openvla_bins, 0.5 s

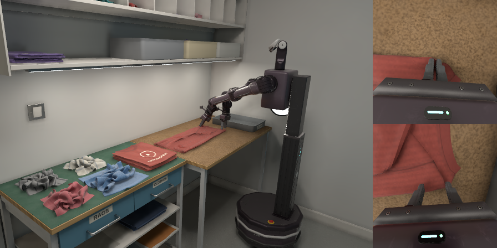R 321 30 2385, -10 94 32, 57 -21 79, 48. L 133 10 2502, -44 74 51, 57 -21 79, 5. Base. Camera 1517, 3 -96 -28

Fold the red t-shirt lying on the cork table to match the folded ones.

127 136 128 120 128 120 108 128 128 128 128 128 128 16 128 128 128
